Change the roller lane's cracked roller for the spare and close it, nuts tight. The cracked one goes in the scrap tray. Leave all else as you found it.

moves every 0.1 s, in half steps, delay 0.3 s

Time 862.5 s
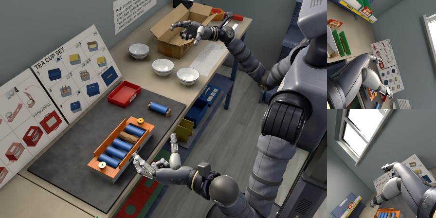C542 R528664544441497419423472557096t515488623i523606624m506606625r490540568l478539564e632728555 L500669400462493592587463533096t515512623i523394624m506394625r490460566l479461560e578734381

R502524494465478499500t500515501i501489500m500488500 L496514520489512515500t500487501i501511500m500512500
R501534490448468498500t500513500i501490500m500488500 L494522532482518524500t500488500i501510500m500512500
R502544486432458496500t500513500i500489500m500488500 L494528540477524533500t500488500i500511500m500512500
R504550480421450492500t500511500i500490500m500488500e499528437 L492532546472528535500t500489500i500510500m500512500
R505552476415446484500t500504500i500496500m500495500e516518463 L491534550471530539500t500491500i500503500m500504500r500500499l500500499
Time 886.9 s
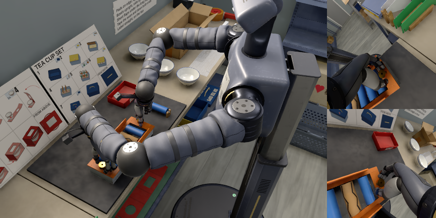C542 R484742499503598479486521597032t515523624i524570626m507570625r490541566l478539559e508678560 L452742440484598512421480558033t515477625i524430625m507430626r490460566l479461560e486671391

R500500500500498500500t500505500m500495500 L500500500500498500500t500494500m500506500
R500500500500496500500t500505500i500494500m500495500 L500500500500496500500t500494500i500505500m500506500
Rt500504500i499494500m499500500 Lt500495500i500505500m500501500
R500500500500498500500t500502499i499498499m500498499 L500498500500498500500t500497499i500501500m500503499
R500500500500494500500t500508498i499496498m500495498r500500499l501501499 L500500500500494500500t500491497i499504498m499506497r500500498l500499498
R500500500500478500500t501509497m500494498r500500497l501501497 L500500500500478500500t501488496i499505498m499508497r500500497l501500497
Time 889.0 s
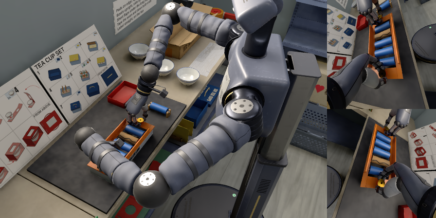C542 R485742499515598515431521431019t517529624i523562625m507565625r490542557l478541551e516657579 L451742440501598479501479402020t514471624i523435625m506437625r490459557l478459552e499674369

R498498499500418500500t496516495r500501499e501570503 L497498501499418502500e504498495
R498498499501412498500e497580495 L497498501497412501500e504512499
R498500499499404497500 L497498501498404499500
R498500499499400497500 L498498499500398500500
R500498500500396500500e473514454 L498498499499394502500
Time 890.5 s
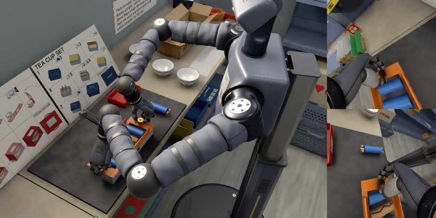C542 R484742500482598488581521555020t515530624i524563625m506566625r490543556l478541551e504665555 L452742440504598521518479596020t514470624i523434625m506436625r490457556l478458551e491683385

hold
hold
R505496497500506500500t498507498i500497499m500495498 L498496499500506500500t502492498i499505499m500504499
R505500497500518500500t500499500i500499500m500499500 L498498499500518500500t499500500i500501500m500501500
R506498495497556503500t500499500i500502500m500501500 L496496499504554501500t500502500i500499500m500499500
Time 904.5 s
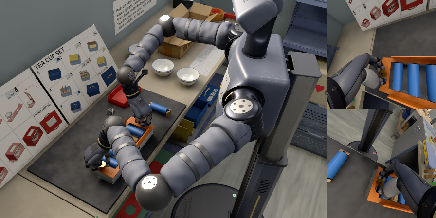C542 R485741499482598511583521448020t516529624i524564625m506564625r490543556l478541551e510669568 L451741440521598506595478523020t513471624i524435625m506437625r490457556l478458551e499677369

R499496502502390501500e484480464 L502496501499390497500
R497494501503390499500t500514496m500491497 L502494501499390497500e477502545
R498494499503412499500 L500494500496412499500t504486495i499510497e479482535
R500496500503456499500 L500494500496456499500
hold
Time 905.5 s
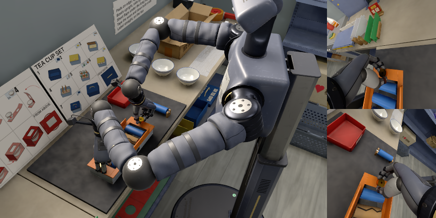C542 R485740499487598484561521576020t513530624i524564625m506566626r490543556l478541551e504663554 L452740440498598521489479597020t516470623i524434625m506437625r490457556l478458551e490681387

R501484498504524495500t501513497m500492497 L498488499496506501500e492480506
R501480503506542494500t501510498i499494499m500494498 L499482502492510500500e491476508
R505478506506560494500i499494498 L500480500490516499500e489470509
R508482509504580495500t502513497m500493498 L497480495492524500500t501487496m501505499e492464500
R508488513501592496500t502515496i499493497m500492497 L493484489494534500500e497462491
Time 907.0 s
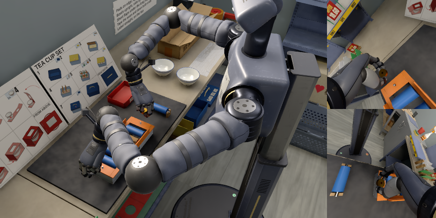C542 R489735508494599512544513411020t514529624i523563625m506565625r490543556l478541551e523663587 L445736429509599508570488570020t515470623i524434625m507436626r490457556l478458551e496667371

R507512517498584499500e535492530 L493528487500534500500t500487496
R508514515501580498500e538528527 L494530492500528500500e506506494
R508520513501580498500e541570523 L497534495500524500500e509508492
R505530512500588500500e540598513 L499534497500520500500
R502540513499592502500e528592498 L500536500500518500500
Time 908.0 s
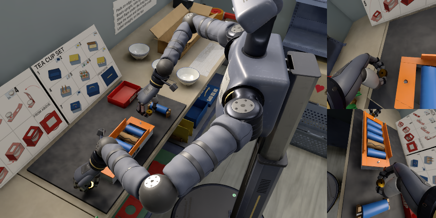C542 R494748516511599504408512464020t514529624i523563625m506565625r490543556l478541551e541684597 L442752423512599502597487520020t514469623i524434625m507436626r490457556l478458551e503672364

R502512501502504501500 L502504501
hold
hold
Rt501511497i499494498m500494498 L500502500t502491497i499507498m500504498
R500500500t500503499i500498499m500498499 Lt500497500i500502500m500501500
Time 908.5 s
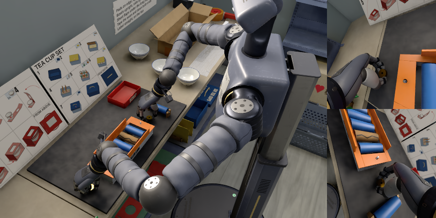C542 R494755516512599502402512482020t514529624i523563625m506564625r490543556l478541551e540689594 L442755423512599502597488519019t514470624i524434625m506437625r490457556l478458551e502673364

Rt500499500i500501500m500501500 L502500501t500501500i500499500m500499500
R500498500t500498500i500502500m500502500 Lt500502500i500498500m500498500
Rt500497500i500504500m500503500 L500498500t500503500i500496500m500496500
R500494500t500496500i500505500m500505500 L500494500t500504500i500495500m500494500
R500482500t500492500i500510500m500509500r500498503l501498503 L500482500t500509500i500492500m500490500r500501502l500501501
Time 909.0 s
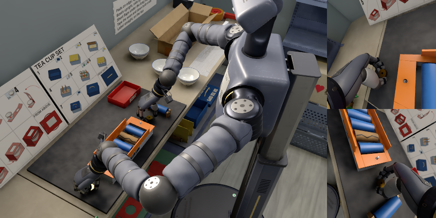C542 R494755516512599503402512482022t514528624i524564625m506565625r490543556l478541551e540689594 L442755423512599502597487519022t514471624i524434625m506436625r490457556l478458551e502673364

R500470500r500498506l500498505 L500470500t501508500r500502506l500502505
R499456496497502501500t501495500r500498505l500499504 L501454504502502501500t501506500r500501504l500501504
R500444487493506502500l500500502 L500444513504506501500r500503504l501501506
R498442472488516505500r500500502l500500502e483488493 L503442530513516500500r500502504e508474488
R495446455481528509500r500500502e474502481 L507448546521526500500l501501504e511478487
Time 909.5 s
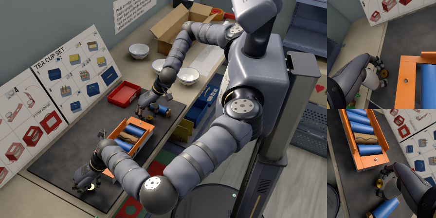C542 R494750516512599502402512482041t514519624i524575625m506575625r490541560l478539555e540686595 L442750423512599503597488518041t515481624i524424625m506425625r490459560l478460554e503670363

R496458432471540512500r500500502 L509458566531536501500l500500502e510488488
R495470417465548512500r500500502l501500502 L508470582539544502500r500499502l500500501
R495480410462552513500r500500502 L508480588541548502500
R494486412464552516500r500500502 L508486588541548502500
R496492425469546513500l500500501e475566419 L508492576535540503500
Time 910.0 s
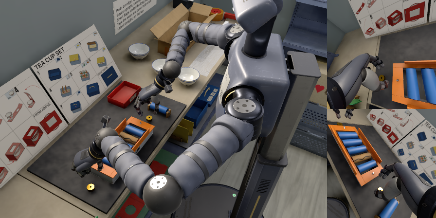C542 R493736505504599485400504501043t515518624i524576625m506576625r490540564l478539557e535688591 L443737434513598516599487497043t515482624i524424625m506424625r490461564l479461559e505666360

R498502441474536511500e485550433 L504500560529530503500
R499508462483522507500 L503508539518520502500
R500510479492512504500 L502510521510510501500
hold
hold
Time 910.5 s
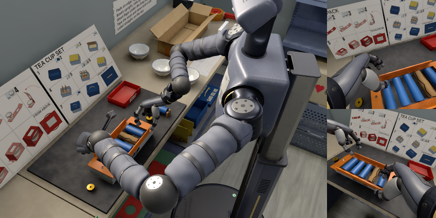C542 R490733482479589458410500544043t515518624i524576625m506576625r490540566l479539559e528706570 L446733457522589541590497456043t515482624i524424625m506424625r490460566l479461559e503670364

hold
hold
hold
R500504500t500505500i500496500m501495500 L500504500500502500500t500495500i500505500m501505500
R501508498 L500508500
R501512498498500499500i500496500m500495500 L500512500i500505500m500505500
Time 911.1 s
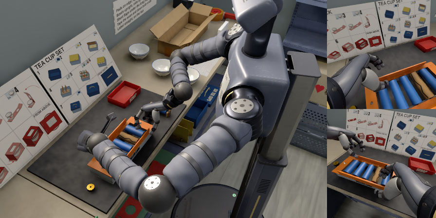C542 R490734480475587457413500549043t515518624i524576625m506576625r490540566l478539559e528709567 L446734460524587544588500452043t515482624i524424625m506424625r490460566l479461559e502672365

R501516498t500503500i500496500m500495500 L500516500t500497500i500505500m500505500
R500518500t500503500m500495500 L500518500t500497500i500505500m500505500
R500516500t500503500i500496500m500495500 L500516500t500497500i500505500m500505500
R500516500t500503500i500496500m500495500 L500516500t500497500i500505500m500505500
R500516500t500503500m500495500 L500516500t500497500i500505500m500505500
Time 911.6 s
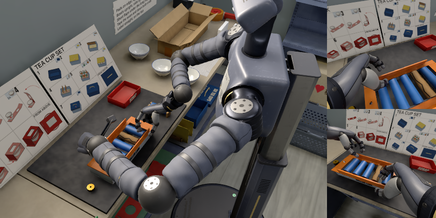C542 R490737479476586456413500549031t515523624i524570625m506568625r490540566l478539559e529710567 L446737460524587543587500451031t515477624i524431625m506432625r490460566l479461559e502674365

R500512500t500503500i500496500m500495500 L500514500t500496500i500505500m500505500
R500508500t500504500m500495500 L500508500t500496500i500505500m500505500
Ri500496500m500495500 L500504500t500496500i500505500m500505500
R500502500t499504500i500496500m500495500 Lt500496500i500505500m500505500
Rt499504500i500496500m500495500 Lt500496500i500505500m500505500
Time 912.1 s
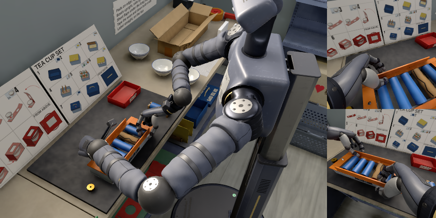C542 R490741479476586456413500549019t516528624i524564625m506560625r490540566l478539559e531711567 L446742460524587543587500451016t515471624i524440625m506440625r490460566l479461559e502676366

Rt500504500i500496500m500495500 Lt500496500i500506500m500505500
Rt500504500i500496500m500499499 Lt500496500i500505500m500505500
Rt500504500i500496500m500500499 Lt500496500m500500499
Rt500504500i500496500 Lt499496500i499501499m500499499
Rt500504500i500496500 Lt500494498i498505498m499505498
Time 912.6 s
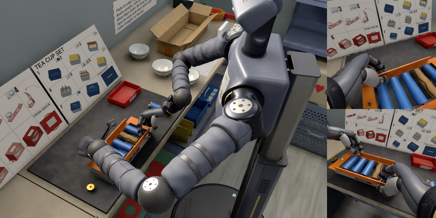C542 R490742479476586456413500549008t515533624i524558625m507554626r490540566l478539559e531712567 L446742460524587543587500451004t516466624i524447626m507447626r490460566l479461559e502676366

Rt500504500i500495500 Lt502482493i497511496m499511496r500500498l500500498
Rt500505498i499498499m499497499 Lt504471486i495518492m498517491r500500497l501500497
R500498500t502518493i497492496m499491496r500500498l500500498 L501498498t504468484i495519491m498517490r500500497
R502494501t504529485i496487493m499486492r500500497l501500497 L501494498i494518491m498517490r500500497l501499497
R502486501t504532483i497485492m499485491r500500497 L503486499t504468484r500500497
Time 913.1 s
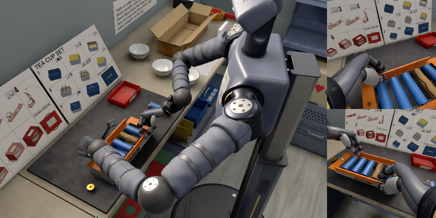C542 R490742479476586456413500549001t515538625i524554626m506554625r490540566l478539559e531712567 L445742460524587543587500451000t515463624i524449626m507449625r490460564l479461558e501676366

R501478503t504531484i497484493r500500497l501501498e487488500 L503476499r500500497l500500498
R501470503i496485493r500500497l500500498 L502468501r500500497l500500498e499480496
R501462503m499485492r500500497l500500498 L502462501
R495462509r500500497l500500498 L494460506i494517492r500499498l500499498
R482468517 L480462517
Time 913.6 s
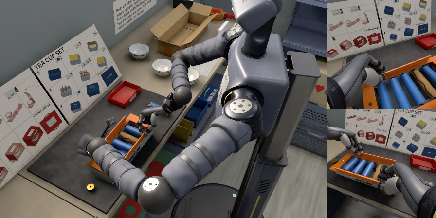C542 R490737479476586456413500548000t514540624i522553625m505553624r490540562l479540555e529710567 L445738459524587543587500451000t515463624i524450625m506449625r490460559l479460554e502674365

R463478526i500484493r500501497l500501498 L463474526
R441490534 L441488534t504467483r499499499l500499499
R426500542e503472537 L425500539
R419506546r499501499l500501499e502470534 L417506545
R418510548e504476528 L418510548500500500500r500499499
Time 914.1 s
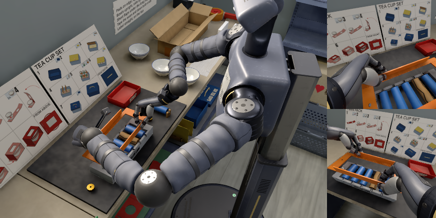C542 R484730483476586456413500548000t514540624i519552625m506553625r490541558l479540553e527706569 L439730463524587543587500451000t515463624i525450626m506450625r490459557l479459552e499672368

R422516547e506482521 L423516545
R432528542t504531484i501484492r500502499e507492513 L432528537
R444542531e505502504 L444542531
R462556522i499486493e507512498 L462558522
R477562512i493490496 L477564514
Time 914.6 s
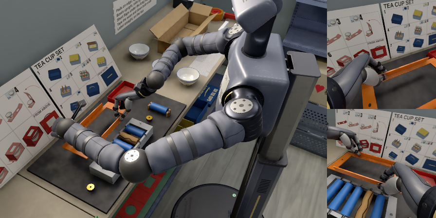C542 R462734495476586456413500549000t514540624i519552625m506553625r490542557l478542551e528699578 L417734476525587543587499451000t515463624i525450626m506450625r490458556l478458551e488678390

R487558507 L489560507
R495546503i494488494 L495548503
R497530501 L497534501
R500518500 L500520500
R500508500
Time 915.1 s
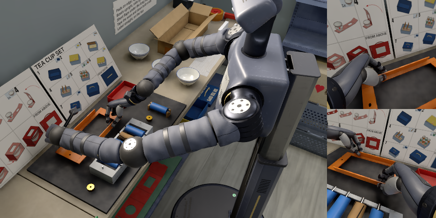C542 R453749500476586456413501549000t514539624i524552625m506552625r490543556l478542551e531703577 L409749480525587543587500451000t515463624i525450626m506450625r490458556l478458551e486687410

hold
hold
Rt502517493i498493497m499492496 Lt502482493i497509496m500509495
R500498500t500499500i500499500m500499500 Lt499500500i500501500m500501500
Rt500499500i500502500m500501500 Lt500501500i500498500m500499500
R500496500t500498500i500503500m500503500 L502498501t500502500i500497500m499497500
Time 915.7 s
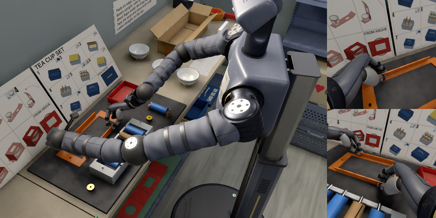C542 R453753500476586456413500549000t514539624i524552625m506552625r490543556l478542551e532705576 L409753480524587543587500451000t515463624i525450626m506450625r490458556l478458551e486690415

R500488500t500498500i500504500m500504500 Lt500502499i501493501m500496499
R500478500t500493500i500508500m500509500r500499502l500499501 L500498500t500506500i501486501m499490500r500501502l500501501
R503462497t501490500i500511500m500511500r500497503l500498504e489480507 L501494498t500514499i500482497m500484500r500503503l500502504
R509446492t501493500r500499505l500499503e485474508 L503488499t500510500i499485498r500501506l500501503
R523442480r500499503l501499506 L503484499t500504500i499492499r500500504l501501506
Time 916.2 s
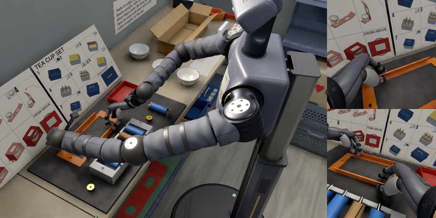C542 R453751500476586456413500549006t514535624i525556625m506556625r490543556l478542551e531704577 L409753481525587543587500451006t515467624i525447626m506446625r490458556l478458551e486690414

R539446464i499502500r500500502l501499504 L501484498r500500503l501501504
R555462446r500500502l501499504 L501482498t500498500r500500502l501501504
R566480435r500500502e485516466 L502482501500498500500r500500502
R563496438r500500502e487520462 L503484499r500500502
R554506448r500500502e492522464 L501488498r500500502
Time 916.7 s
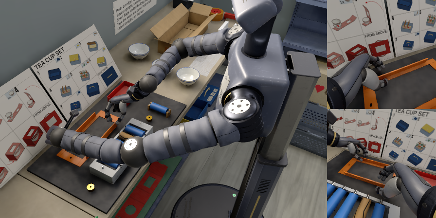C542 R459737494475586456413500549025t515527624i524567625m506566625r490541561l479539558e528702575 L409749480525587543587500451031t515477624i524430625m506431625r490460563l479461558e486688411

R536510465r500500502e498518474 L500492500
R518512483r500500502e500512485 L501494503r500500501
R508508494
L500498500
hold
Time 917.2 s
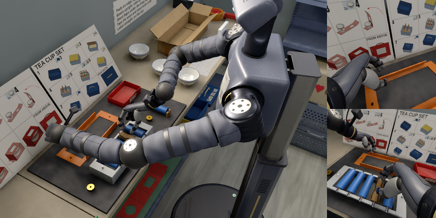C542 R473737481475586456413500549025t515527624i524567625m506566625r490541565l479539560e526706567 L409746480524587544588500452030t515476624i524430625m506431625r490460565l479461560e486686409

hold
R500500500i500500501
Rt500496501i500506502m500497498
Rt500484502i498518503m499484486
Rt500471501i496530500m499479470
Rt500468498i495530497m500483460
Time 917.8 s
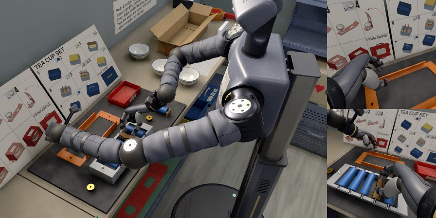C542 R474738480476586456413500549025t515526624i524567625m506566625r490541566l479539560e526707567 L409745480524587543588500452030t515476624i524430625m506431625r490460566l479461560e486686408

Rt501477497i494519496m501494467
Ri495508497m501498484
Rt500496499m500499494
Rm500500497
Ri500501500
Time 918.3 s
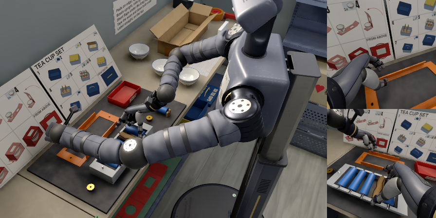C542 R474738480476586456413500549070t515489623i516604625m506543577r490541566l479539560e526707567 L409745480524587543588500452030t515476624i524430625m506431625r490460566l479461560e486686408

R500508500t500502501
R500516500
R500524500
R500528500
R500526500
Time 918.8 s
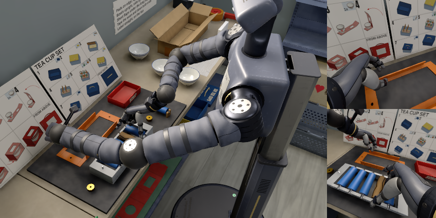C542 R474740480476586456413500549069t515489623i515603625m506543574r490541566l479539560e527707567 L409745480524587543588500452030t515476624i524430625m506431625r490460566l479461560e486686408

R500520500
hold
R502502501
hold
hold
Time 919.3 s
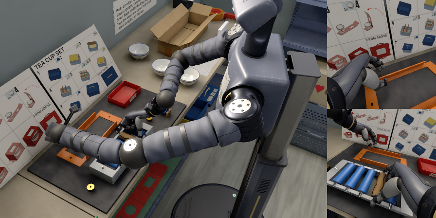C542 R474745480476586456413500549069t515490624i515603625m506543574r490541566l479539560e529710567 L409745480524587543588500452030t515476624i524430625m506431625r490460566l479461560e486686408

hold
R500498500t500509501i500494501
Rt500514501i500488501
Ri500499501
R501502498t500502501i500499500
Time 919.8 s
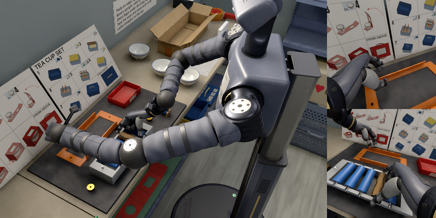C542 R474746480476586456413500549068t515490624i515603625m506543574r490541566l479539560e529710567 L409745480524587543588500452030t515476624i524430625m506431625r490460566l479461560e486686408

Rt500502501i500492502m500500499r500500499l500500499
Rt500503501i500489502m500500497r500500497l500500498
Rt500504501i500496500m500500497l501500497
Rt500507502i500497500m500500497r500500497
Rt500509502i500496500m500500497l500501498
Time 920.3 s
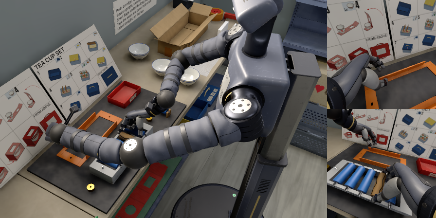C542 R474745481475586456413500549058t515496625i515594627m506543573r490541564l479539559e529710567 L409745480524587543588500452030t515476624i524430625m506431625r490460566l479461560e486686408

Rt500511502m500500497r500501498l500501498
Ri500495500m500500497r500501498
R501500498e494494500
R501492498t500513502i500493500m500501498r500501498l500501498
R499476497t501514502i500491500
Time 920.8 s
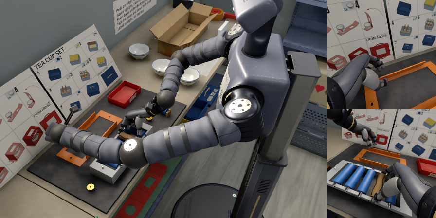C542 R474745480475586456413500549058t515496625i515594627m506543568r490541561l479540555e529710567 L409745480524587543588500452030t515476624i524430625m506431625r490460566l479461560e486686408

R499460497t501515502i500490500m500501498r499501498l500501498
R500452500t500517502i500490500
R502450501t500517502i500487500m500500498r500500498
R500458500t500516502i501484501l500500499e484480499
R500470500
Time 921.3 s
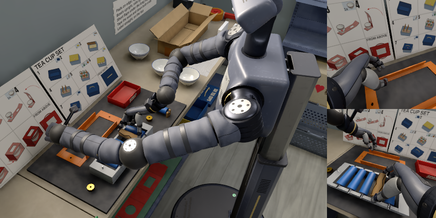C542 R474737480476586456413500549055t515499626i515594627m506545565r490543558l478541553e526707567 L409745480524587543588500452030t515476624i524430625m506431625r490460566l479461560e486686408

R500484500
hold
hold
Rt500515501m500501499r499501499l500501499
R499500502502498501500
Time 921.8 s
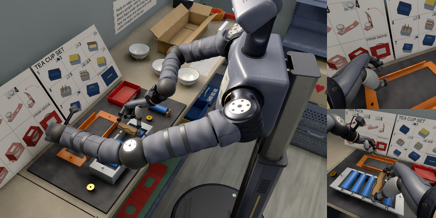C542 R474731480476587456413500549055t515500626i515594626m506545564r490542557l478541552e524704567 L409746480524587543588500452030t515476624i524430625m506431625r490460566l479461560e486686408

R498500512504494501500
R495500528508488500500
R492500552514478502500
R488500572518466503500e532452579
R485502588524458503500e541436590
R483502600528452505500e550430589
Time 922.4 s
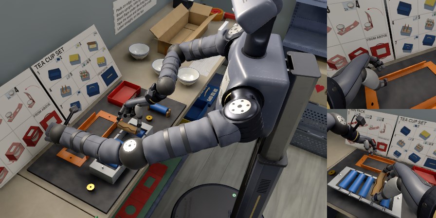C542 R473731483478588458410498544055t515500626i515594626m506546563r489543556l478542551e525702570 L409745480524587544588500452030t515476624i524430625m506431625r490460566l479461560e486686408

R484502604530450505500e556430582
R484502604530450503500e554432567
R484502604530448503500e550434553
R484504604530448505500e546440542
R484504604530450505500e542446534
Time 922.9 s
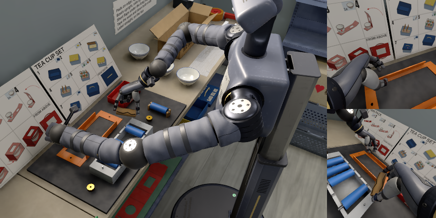C542 R469732511489596476401488498055t515500626i515594626m506546563r489543556l478542551e539682597 L409746480524587543588500452030t515476624i524430625m506431625r490460566l479461560e486686408

R485504602530450505500
R486508598528452505500
R486512590526454504500
R490520572522462503500
R494526553516472501500
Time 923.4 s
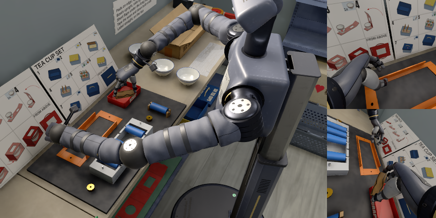C542 R465733538492600497412491454055t515500626i515594626m506546563r489543556l478542551e548670604 L409745480524587543588500452030t515476624i524430625m506431625r490460566l479461560e486686408

R499528531510484501500
R500524513506494502500
R499512502
R500504500t501516501i500483501
hold
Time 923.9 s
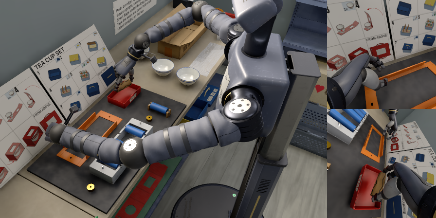C542 R463739557488599511430499429055t515500626i515594626m506546563r489543556l478542551e551668606 L409746480524587543588500452030t515476624i524430625m506431625r490460566l479461560e486686408

R500500500500498500500
hold
hold
R501508498
R501520498
